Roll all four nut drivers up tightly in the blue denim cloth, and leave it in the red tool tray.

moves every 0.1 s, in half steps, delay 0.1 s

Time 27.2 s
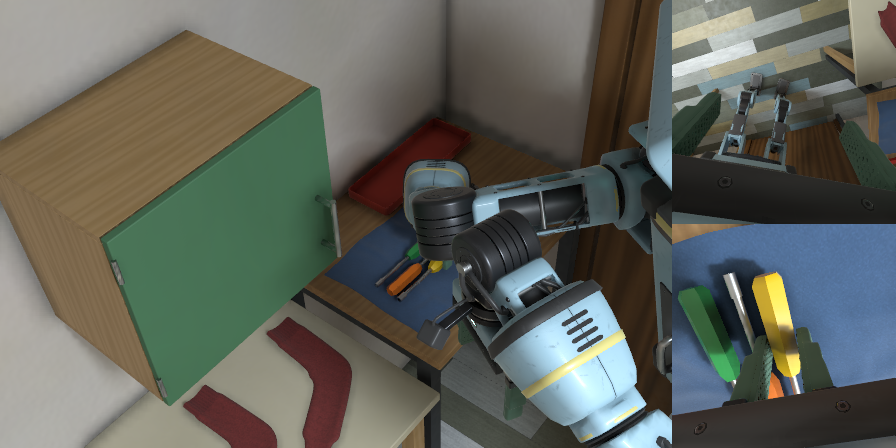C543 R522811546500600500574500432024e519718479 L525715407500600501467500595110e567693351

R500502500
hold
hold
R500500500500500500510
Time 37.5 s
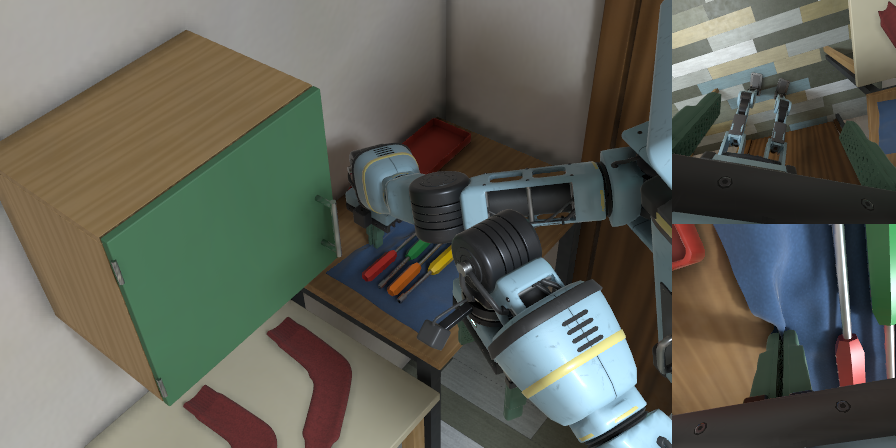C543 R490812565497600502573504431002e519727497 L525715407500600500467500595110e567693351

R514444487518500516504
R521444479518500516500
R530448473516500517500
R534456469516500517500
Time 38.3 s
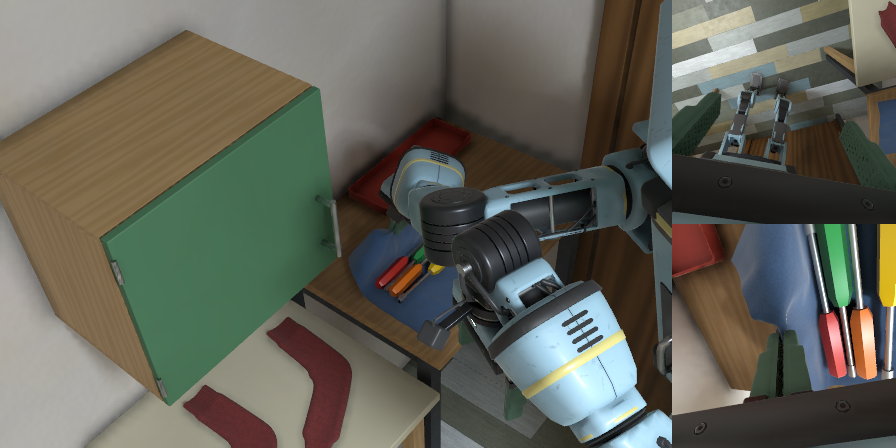C543 R502794554471592527567540437003e522712468 L525715407500600500467500595110e567693351

R545518460516500517500
R541530464516500517500
R533538470516500515500
R524538480511500510500e530556464
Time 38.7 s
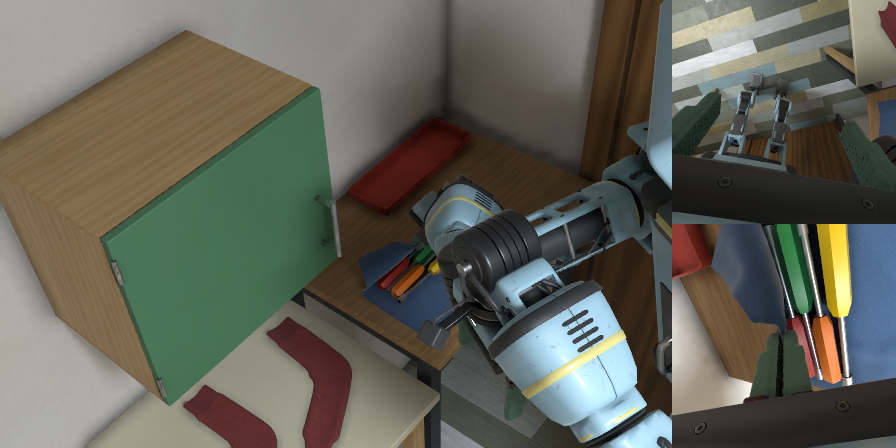C543 R511797545460583538561555443003e529722452 L525715407500600501467500595110e567693351

R515532489
R506520495
hold
hold
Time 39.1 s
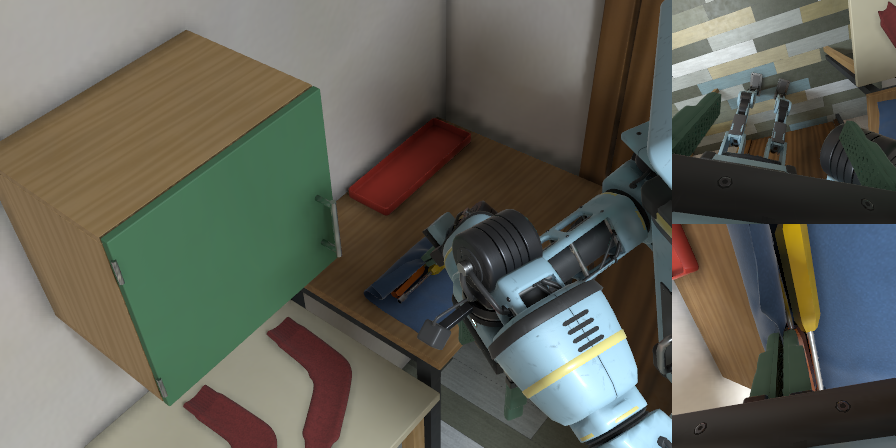C543 R515804542456579542558561446003e533731447 L525715407500600501467500595110e567693351

hold
hold
hold
hold
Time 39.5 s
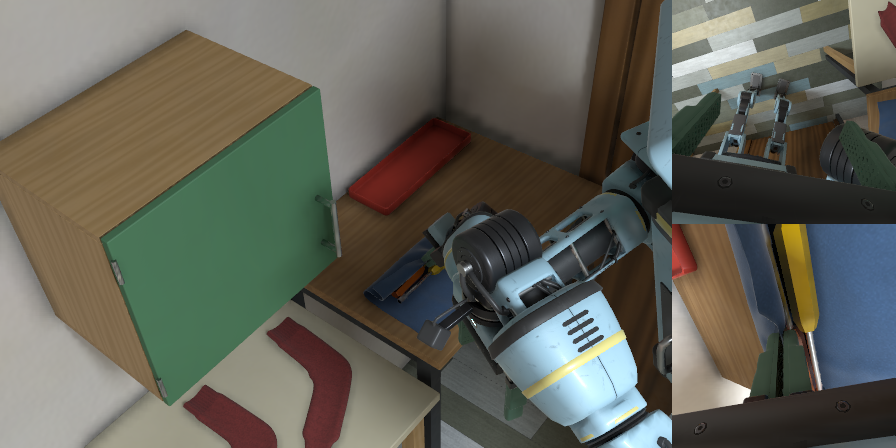C543 R515804542456579542558561446003e533731447 L525715407500600501467500595110e567693351

hold
hold
R503496497500500500516
R505490496500500500524
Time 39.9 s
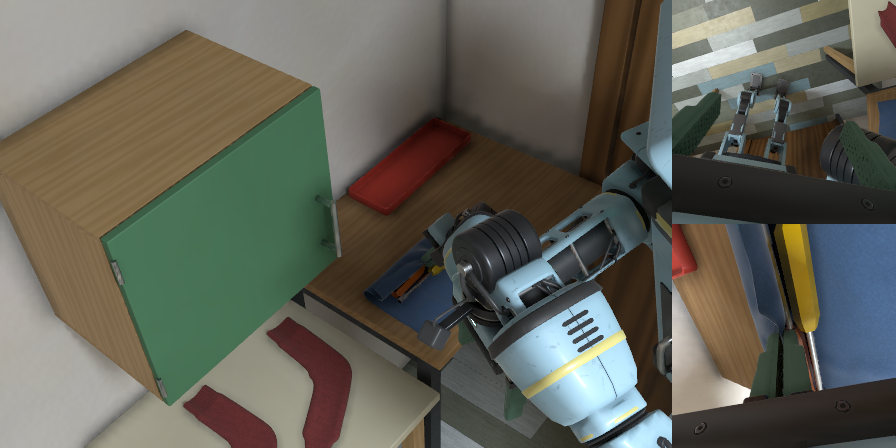C543 R515804542456579542558561446003e533731447 L525715407500600501467500595110e567693351

R509490491
R512490488497500499500
R514492487489500490500
R516492486482500480500
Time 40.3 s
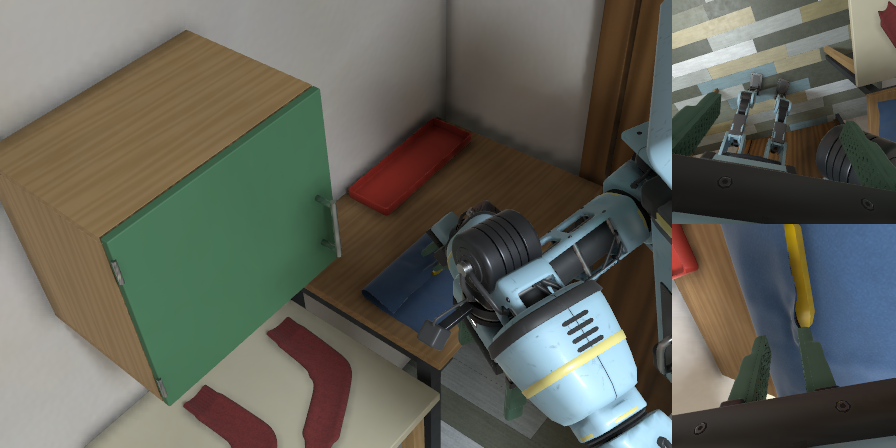C543 R517802540456580541558560445027e534730446 L525715407500600501467500595110e567693351

R516492486478500475500
R515494484475500474500
R515494484475500474500
R518496481476500476500
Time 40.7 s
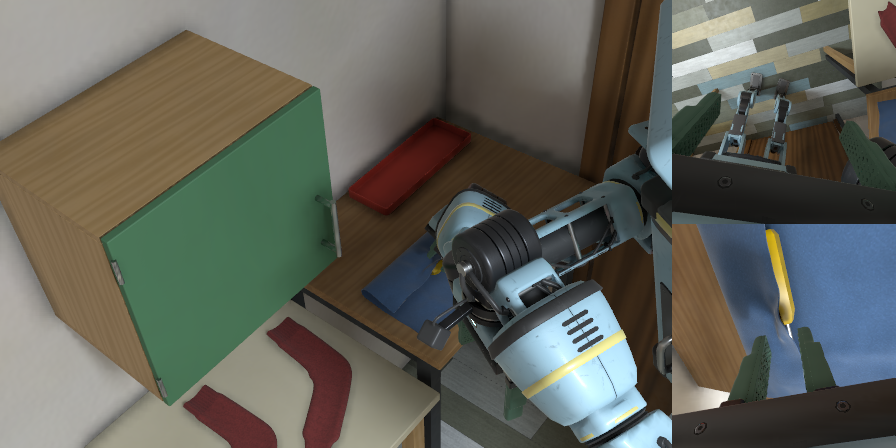C543 R520800536471592528567540437027e529717452 L525715407500600501467500595110e567693351

R531508471476500476500
R540520462478500475500e492480521
R545530460479502477500
R544536461482502480500
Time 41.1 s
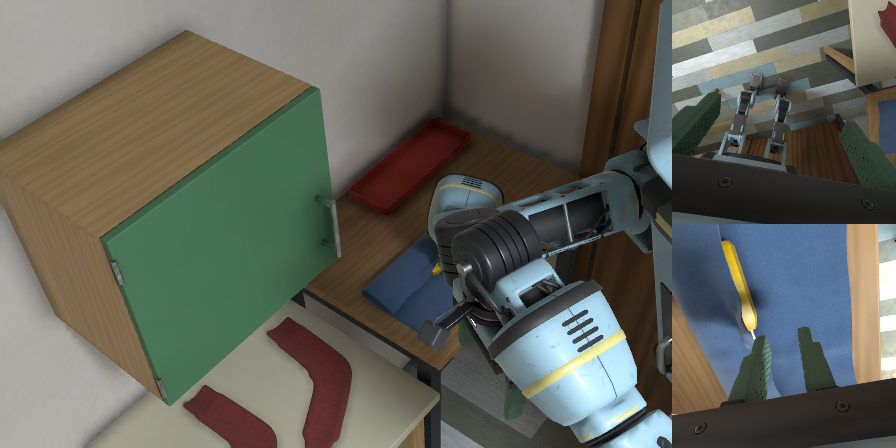C543 R527802530489599510572515433027e526709458 L525715407500600501467500595110e567693351

R532540473487500486500
R517542484492500493500
R508536494
R502526499
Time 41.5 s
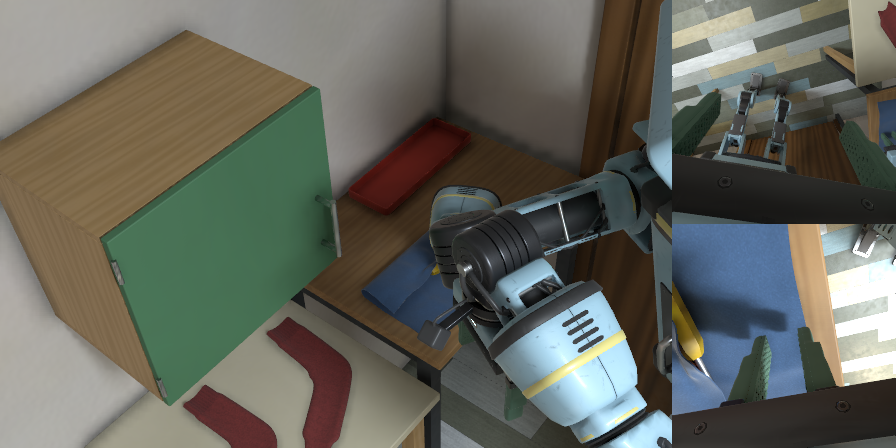C543 R533810524500600500573500431027e525714460 L525715407500600501467500595110e567693351

R500514500
hold
hold
hold
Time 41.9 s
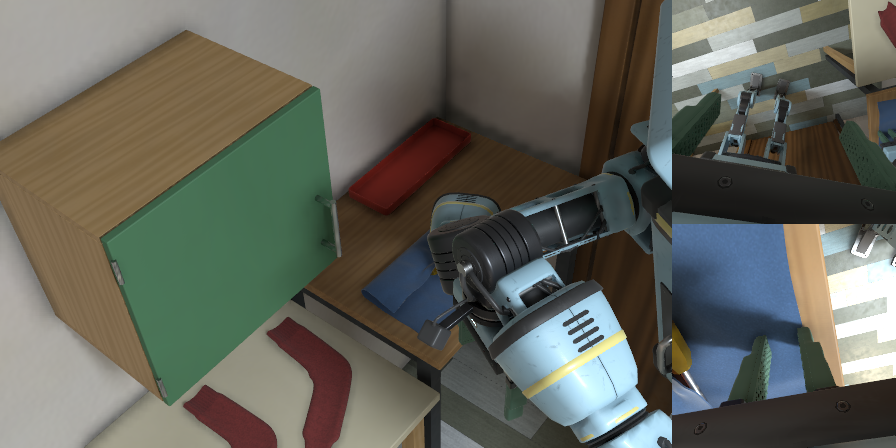C543 R534813524500600500573500431026e525716460 L525715407500600501467500595110e567693351

R496504502500500500494
R494506505
R491506509500500500494
R489506509
R491506509500500500494
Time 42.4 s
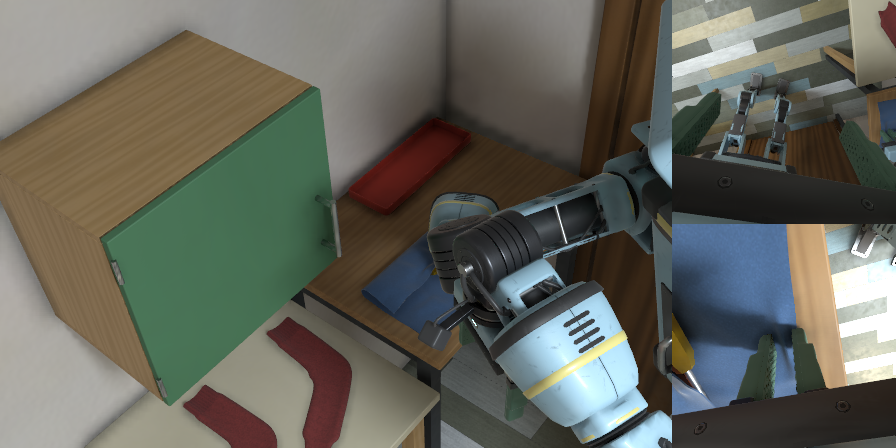C543 R533813525500600500573500431017e524716461 L526715407500600501467500595110e567693351

R491506509
R494506507503500501496
hold
R498504501500500500497
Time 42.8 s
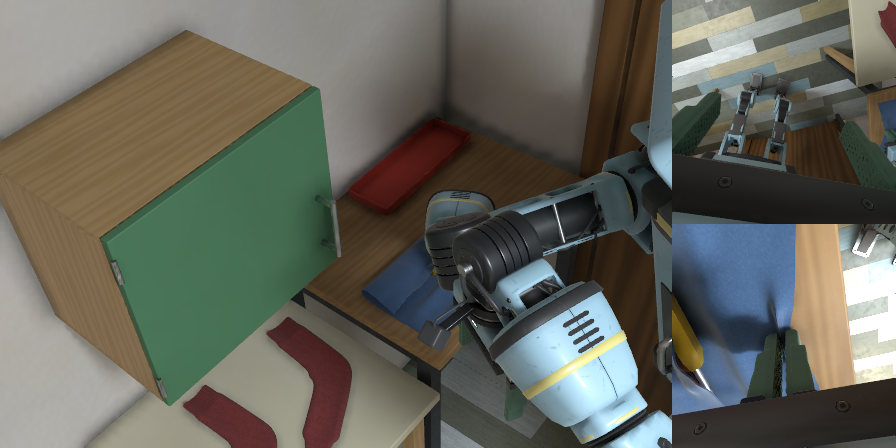C543 R531813526500600500573500431005e524716462 L525715407500600501467500595110e567693351

hold
R498502501
R498498501
R496488502492500493500
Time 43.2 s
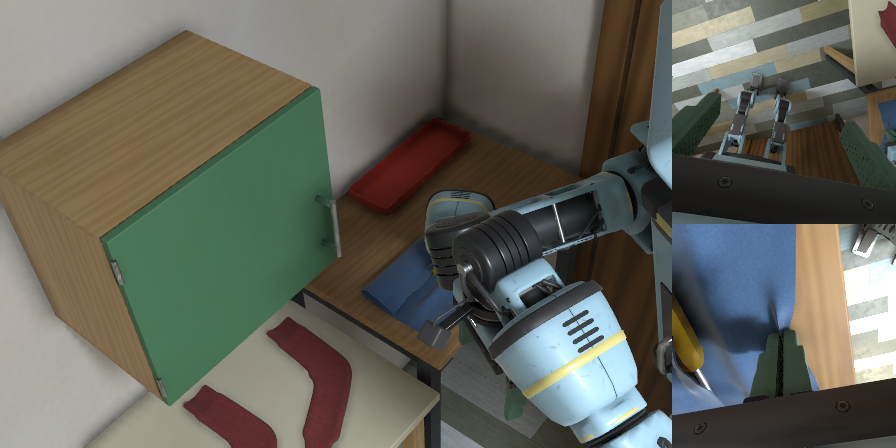C543 R531813526500600500573499431003e524716462 L525715407500600501467500595110e567693351

R495474502484500483504
R489458509480500480500
R482448515480500480500
R474446520479500479500
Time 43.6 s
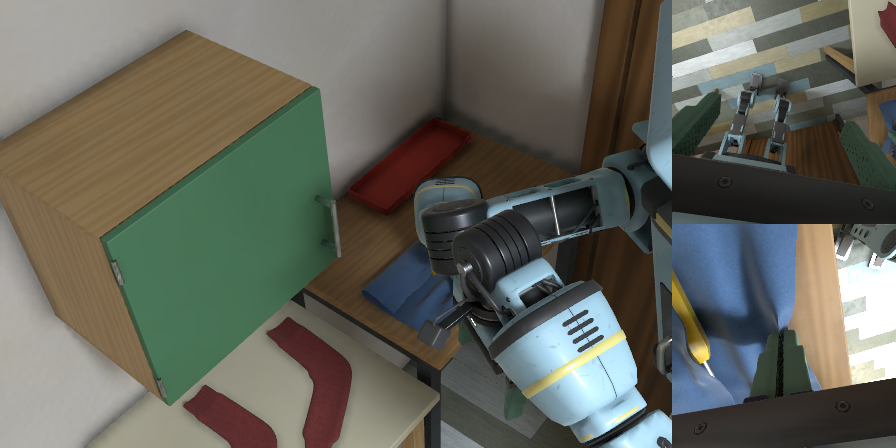C543 R530808527510599490572486432003e522712467 L525715407500600501467500595110e567693351

R468452527481500478500
R463464534482500480500
R458476539480500480500
R455490542480500480500
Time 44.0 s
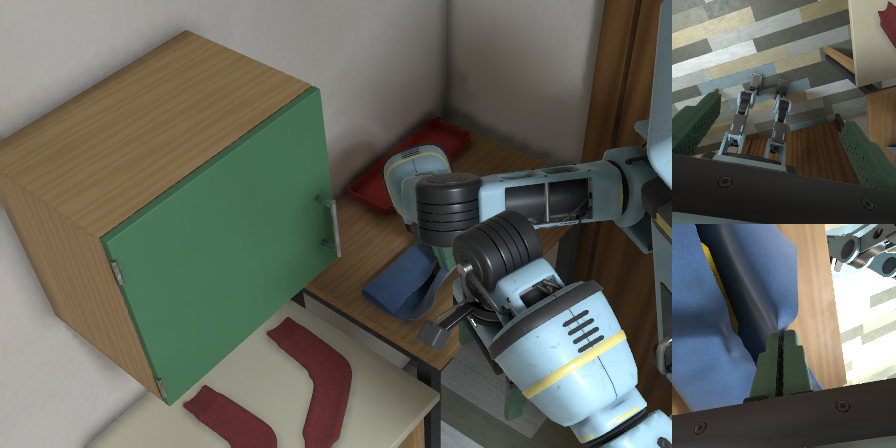C543 R524797533526594476568465436003e520710479 L525715407500600501467500595110e567693351

R454504543480502480500
R456520539480502480500
R461530535481500482500
R470532527487500491500
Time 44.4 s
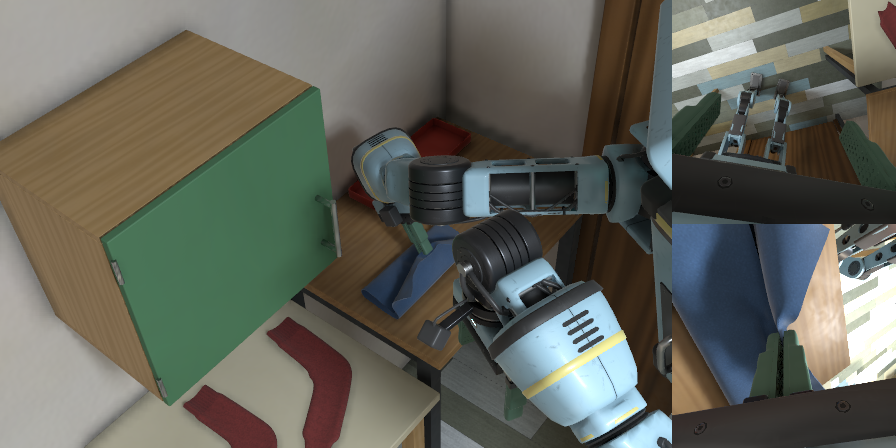C543 R514797542540584463561445442003e519718498 L525715407500600501467500595110e567693351

R480528518
R490518507
R496506500
hold
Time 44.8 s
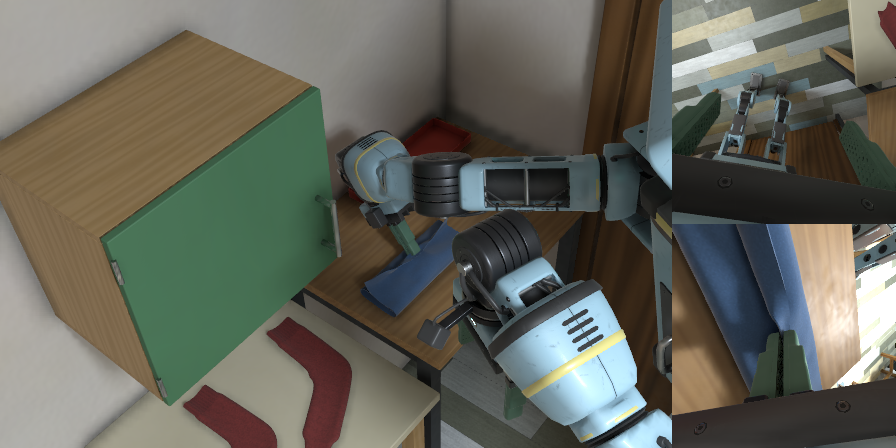C543 R510803547544579458558439446003e521726510 L525715407500600501467500595110e567693351

hold
hold
hold
hold
